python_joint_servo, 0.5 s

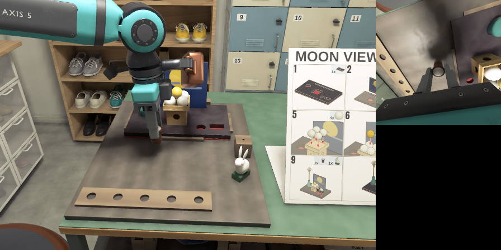R joints -40 -9 111 -2 74 24, 460 325 78, 8 2 -100, -29 96 0, 30. Camera 729 -166 433, -31 79 -53, 93 36 0
arm.servo_j([-0.699, -0.158, 1.943, -0.036, 1.284, 0.418])
arm.gripper.move(0.030)

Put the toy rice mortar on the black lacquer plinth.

arm.servo_j([-0.722, 0.042, 1.730, -0.038, 1.290, 0.412])
arm.gripper.move(0.024)
